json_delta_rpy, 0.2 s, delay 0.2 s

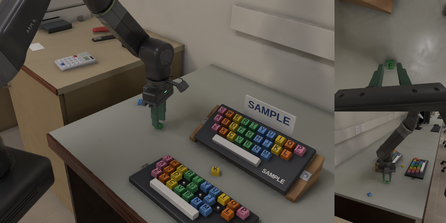R 500 -279 30, 0 0 -100, -99 14 0, 30. Base. Camera -381 -640 654, 79 30 -53, 35 -94 0

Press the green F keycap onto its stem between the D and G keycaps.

{"arm": {"position": {"x": -0.1, "y": -0.1, "z": -2.9}, "rotation": {"roll": 0.0, "pitch": 0.1, "yaw": 0.2}}}
